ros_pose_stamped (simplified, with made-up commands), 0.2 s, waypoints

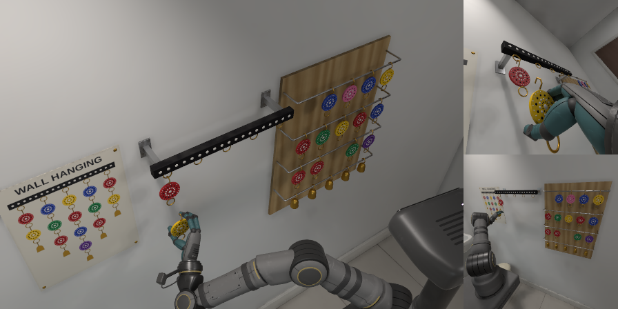R 530 341 1166, 100 1 0, 0 -76 65, 37, tips 14 11 104, 17 62 105, 3 61 105. Base. Camera -203 653 2167, 60 -40 -69, -55 -84 1
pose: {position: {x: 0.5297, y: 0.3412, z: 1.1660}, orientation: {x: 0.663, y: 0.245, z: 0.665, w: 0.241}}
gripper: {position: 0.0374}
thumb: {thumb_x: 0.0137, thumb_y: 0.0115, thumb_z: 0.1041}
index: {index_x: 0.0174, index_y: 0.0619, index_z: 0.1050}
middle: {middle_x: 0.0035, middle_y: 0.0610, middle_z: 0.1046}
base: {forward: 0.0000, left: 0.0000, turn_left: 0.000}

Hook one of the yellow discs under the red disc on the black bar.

pose: {position: {x: 0.5297, y: 0.3411, z: 1.1664}, orientation: {x: 0.663, y: 0.245, z: 0.665, w: 0.241}}
gripper: {position: 0.0224}
thumb: {thumb_x: 0.0136, thumb_y: 0.0146, thumb_z: 0.1041}
index: {index_x: 0.0180, index_y: 0.0597, index_z: 0.1047}
middle: {middle_x: 0.0034, middle_y: 0.0609, middle_z: 0.1046}
base: {forward: 0.0001, left: 0.0000, turn_left: 0.000}
